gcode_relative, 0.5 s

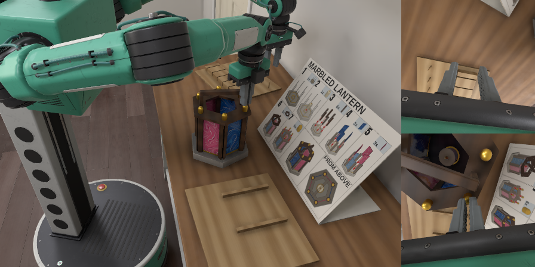R 584 0 212, 0 0 -100, 71 70 0, 6. L 652 275 194, -1 0 -100, -75 -66 1, 33. Base. Camera 599 -825 740, -14 77 -63, 98 18 1

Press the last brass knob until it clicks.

T1 G91 G1 X-0.7 Y-0.1 Z-16.9 A0.0 B0.0 C0.0 S8.0
T2 G91 G1 X-0.5 Y-0.1 Z0.4
